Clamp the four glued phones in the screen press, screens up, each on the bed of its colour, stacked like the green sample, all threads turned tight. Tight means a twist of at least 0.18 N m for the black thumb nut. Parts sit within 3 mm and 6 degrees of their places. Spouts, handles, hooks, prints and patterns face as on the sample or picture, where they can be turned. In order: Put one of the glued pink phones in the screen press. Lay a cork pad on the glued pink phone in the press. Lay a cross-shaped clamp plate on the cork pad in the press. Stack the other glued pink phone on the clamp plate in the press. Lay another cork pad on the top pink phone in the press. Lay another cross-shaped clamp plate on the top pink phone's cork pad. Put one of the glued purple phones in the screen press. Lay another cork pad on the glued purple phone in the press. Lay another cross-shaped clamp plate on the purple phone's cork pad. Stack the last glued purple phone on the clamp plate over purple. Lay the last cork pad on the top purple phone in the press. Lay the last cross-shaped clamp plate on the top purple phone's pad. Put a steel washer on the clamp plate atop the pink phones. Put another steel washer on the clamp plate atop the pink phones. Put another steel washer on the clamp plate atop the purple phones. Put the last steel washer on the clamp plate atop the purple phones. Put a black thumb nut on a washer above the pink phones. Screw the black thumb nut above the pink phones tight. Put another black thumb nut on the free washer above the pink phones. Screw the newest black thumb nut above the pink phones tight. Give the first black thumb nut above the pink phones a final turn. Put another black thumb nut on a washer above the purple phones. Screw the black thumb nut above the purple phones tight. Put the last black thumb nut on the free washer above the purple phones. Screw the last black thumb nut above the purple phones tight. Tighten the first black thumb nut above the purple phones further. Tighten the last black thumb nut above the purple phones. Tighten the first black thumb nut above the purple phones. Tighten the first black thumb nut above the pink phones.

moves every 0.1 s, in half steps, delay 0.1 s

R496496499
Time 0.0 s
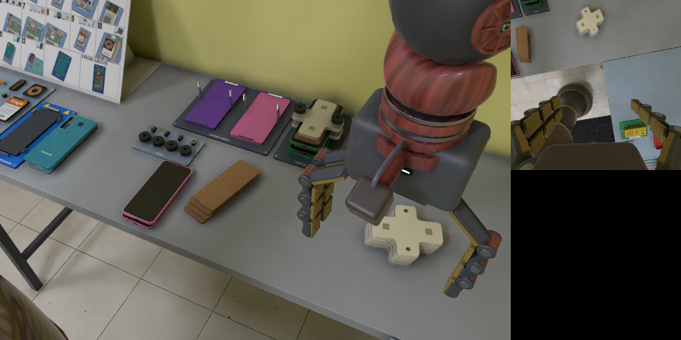C547 R533602316500600500583500445132e461459296

B503499500
B509496500
B518493500
B526490500
B533487500
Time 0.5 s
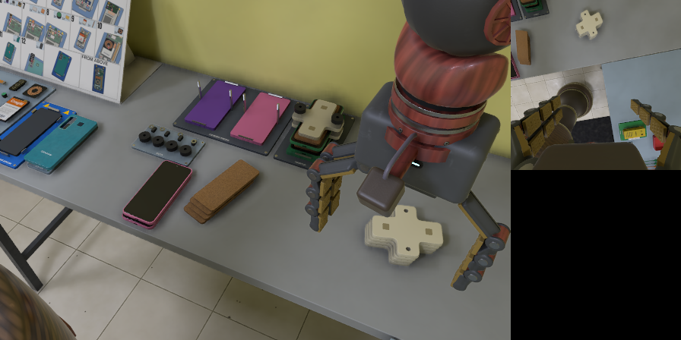C547 R536601318501600501583500445132e464459298

B537485500
B538485500
B535486500
B530487500
B524490500
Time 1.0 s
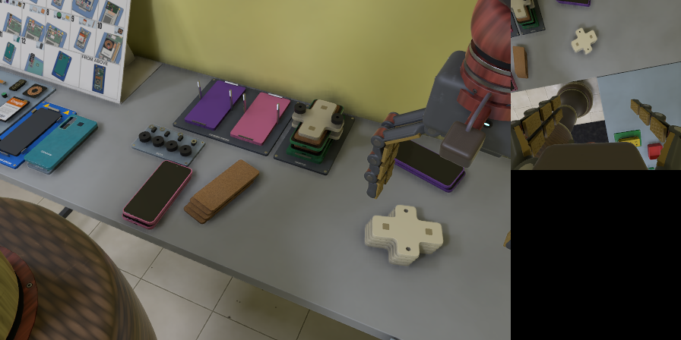C547 R553602330500600500583500445132e480459309

B516494500
hold
hold
hold
hold
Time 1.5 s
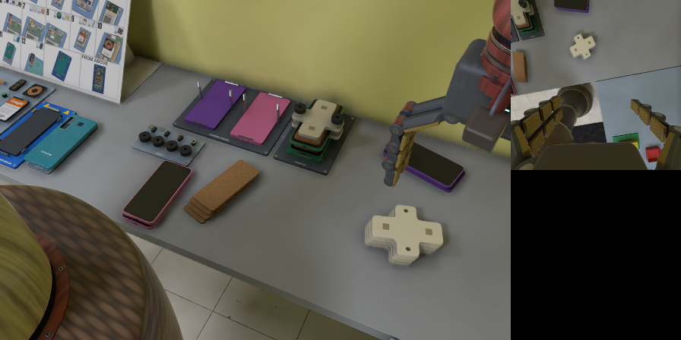C547 R557601333500600500583500445132e485458313

hold
hold
hold
hold
hold
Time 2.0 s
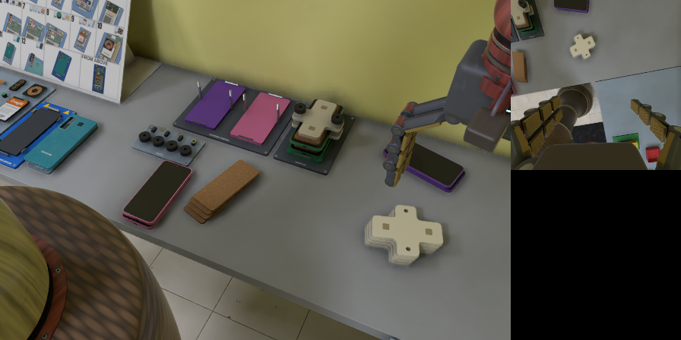C547 R557602333500600500583500445132e486459313

R496498499
R498504500e507510504
R498514500e505520503
R498526500e504532503
R496536499e504542503
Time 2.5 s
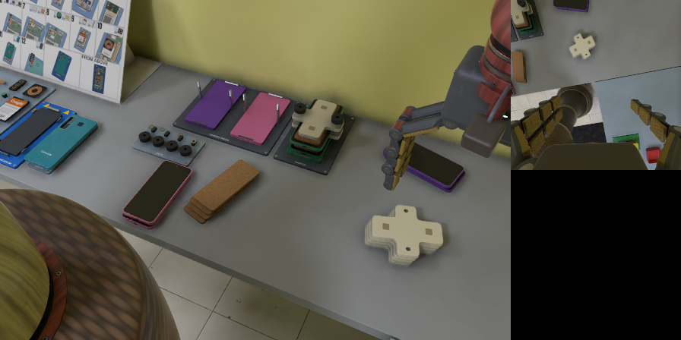C547 R557604333500600500583500445132e486460313

R496544499e505548503
R496552499e509552504
R496548499e509552504
R498544500e505548503
R498538500e504546503
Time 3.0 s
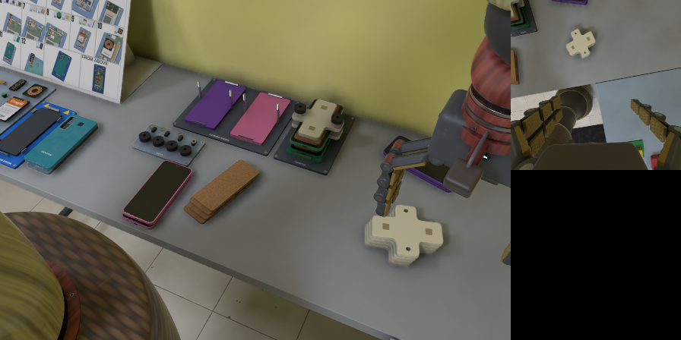C547 R557616333500600500583500445132e487472313

R496540499e505548503
R496538499e504546503
R496542499e505548503
R498540500e504546503
R498542500e505548503
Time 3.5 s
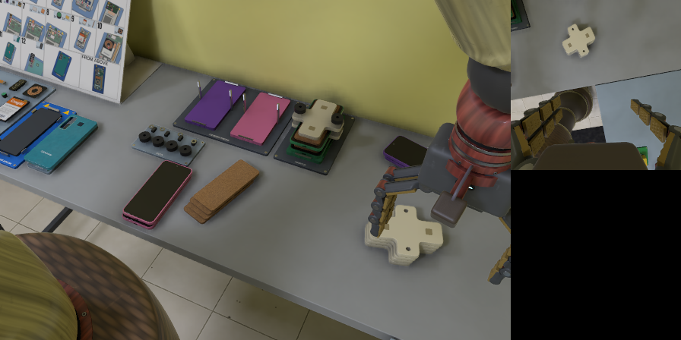C547 R557628333500600500583500445132e487482313

R498538500e504546503
R496540499e504546503
R496538499e504544503
R496536499e504544503
R498534500e504544503
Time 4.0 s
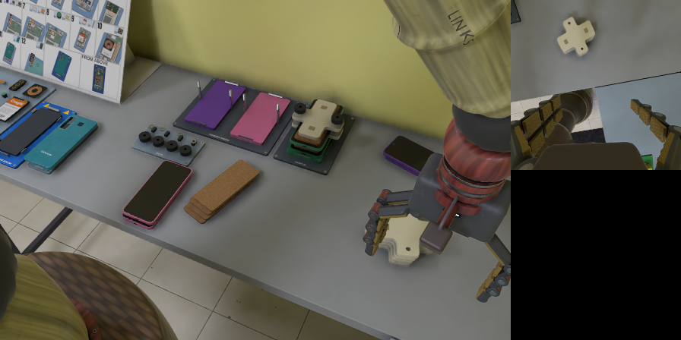C547 R557638333500600500583500445132e487493313

R498538500e505546503
R498540500e505546503
R498538500e504544503
R498536500e504544503
R496536499e504542503
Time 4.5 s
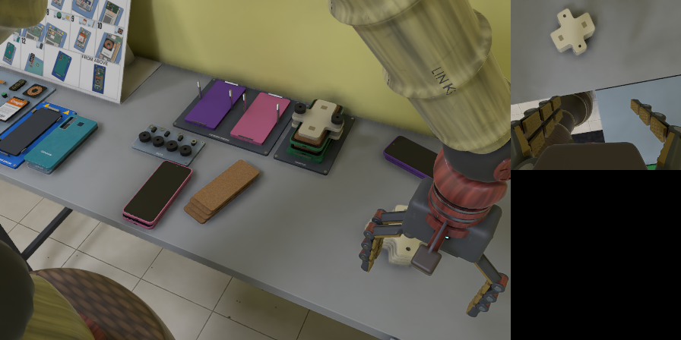C547 R557648333500600500583500445132e487504313

R496534499e504542503
R498526500e500538502
R498516500e498530500
hold
hold
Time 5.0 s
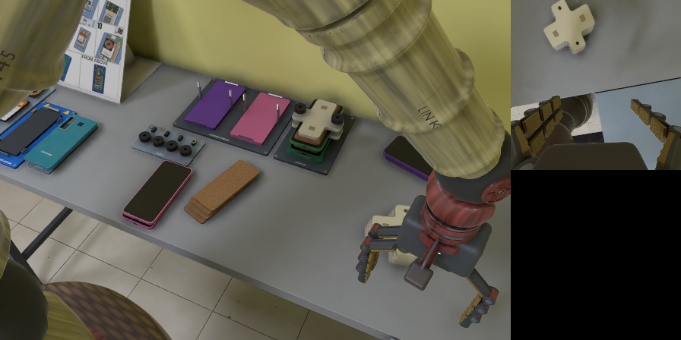C547 R557656333500600500583500445132e486513313

hold
hold
hold
R496498499500500500460
R489498504500500500460
R480496510500500500460
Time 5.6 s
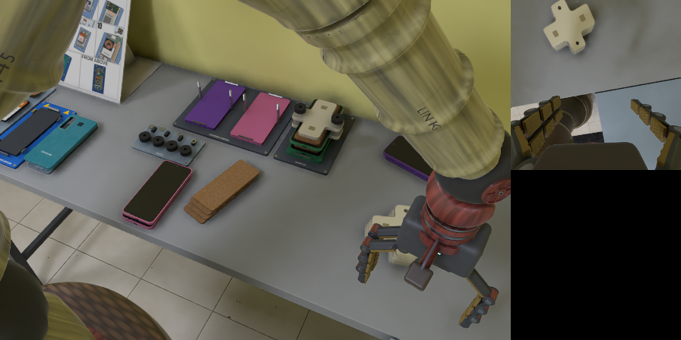C547 R557656333500600500583500445132e486513313

R463496521
R445496530500498500500
R424498542500496500460
R410496551500496500460
R398496559500496500500
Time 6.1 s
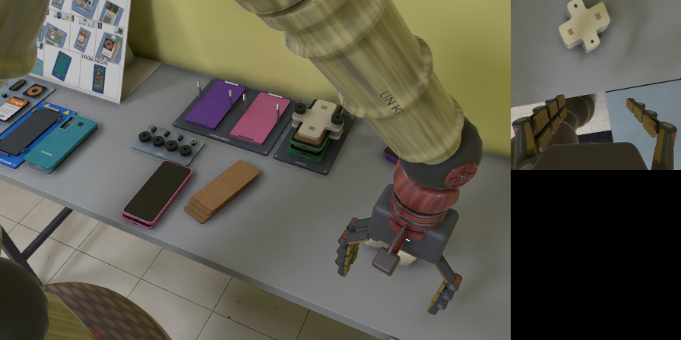C547 R547656339500600500584500446116e479511315

R393496564502496500500
R389496565502494500500
R389496563502494502500
R389496563500494502500
R391496564502494502500
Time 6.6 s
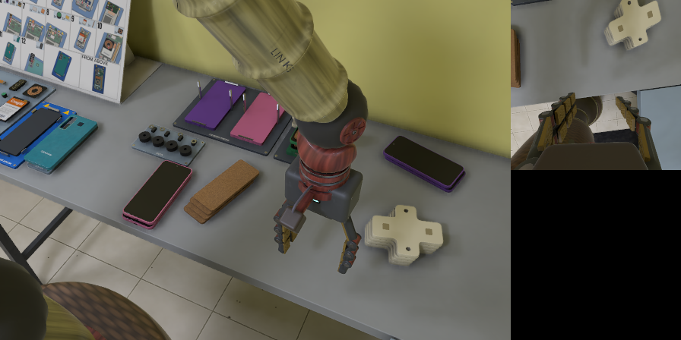C547 R521656354501600500586499449084e464506318

R391496566502494502500
R391496564502494502500
R391498564502494502500
R391498564502494502500
R391498564502494502500
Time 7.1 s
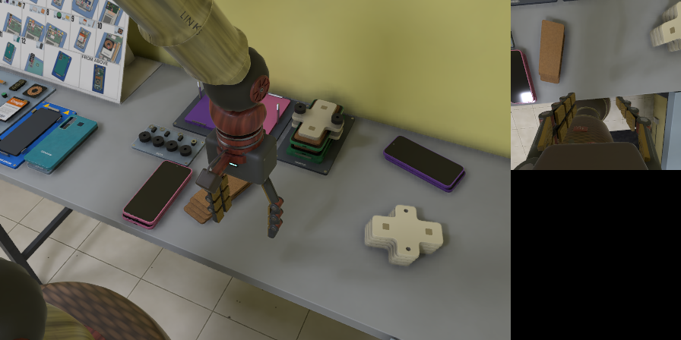C547 R494655370502600499588498453084e452504321

R391496564
R391498564503496505500
R393500564503496505500
R398502561
R403504558
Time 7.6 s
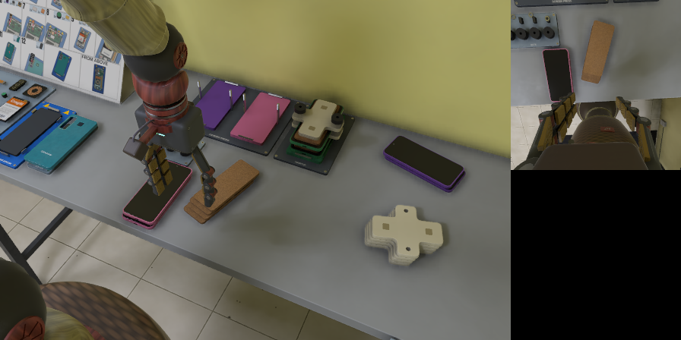C547 R466655386502600500590498457084e444504326

R417506548502500502500
R436508536
R459510522
R477510512
R491506504
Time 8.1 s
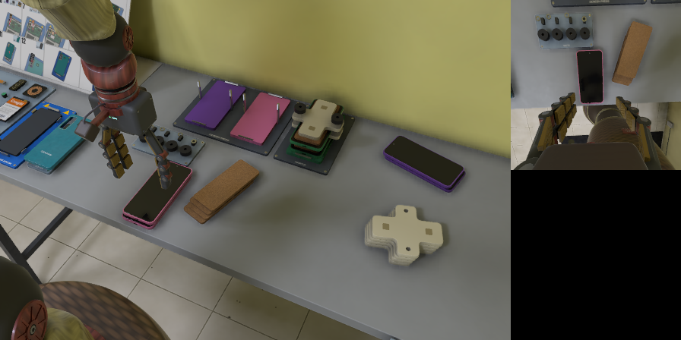C547 R447658398502600500590498457084e438506334

hold
hold
hold
hold
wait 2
R503494496
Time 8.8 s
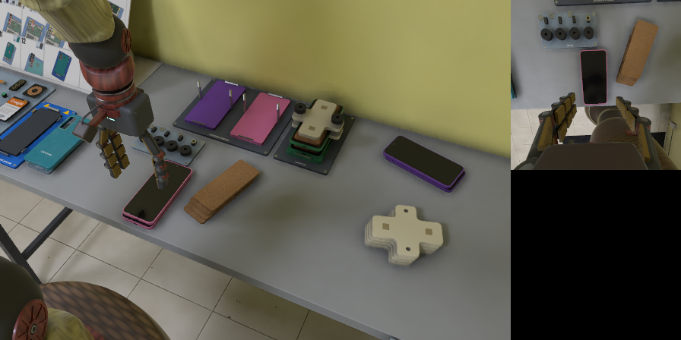C547 R446659398500600500590500457084e438507335

hold
hold
hold
R500504498
R500512498
R500528500
